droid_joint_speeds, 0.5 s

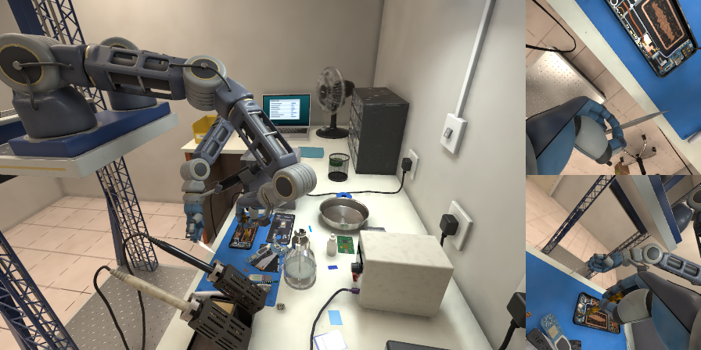R joints -22 97 -50 62 -113 -100 -10, 633 -102 94, -19 10 -98, -89 41 21, 0, tips 20 36 102, 20 49 106, 4 41 103, -9 32 50. L joints 32 111 40 117 19 -31 46, 467 -118 23, 15 -94 -31, 10 -30 95, 0, tips 15 -31 90, 16 -42 92, 6 -37 58, -8 -35 50. Torso joints 724. Camera 813 -630 516, -21 87 -45, 98 20 -6

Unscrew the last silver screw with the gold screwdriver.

[0.00, -0.01, 0.00, 0.01, -0.01, 0.00, -0.01, 1.00, 0.000, 0.000, 0.000, 0.000, 0.000, 0.000, 0.000, 0.000, 0.000, 0.000, 0.000, 0.000, 0.00, 0.00, 0.00, 0.00, 0.00, 0.00, 0.00, 1.00, 0.000, 0.000, 0.000, 0.000, 0.000, 0.000, 0.000, 0.000, 0.000, 0.000, 0.000, 0.000, 0.000]
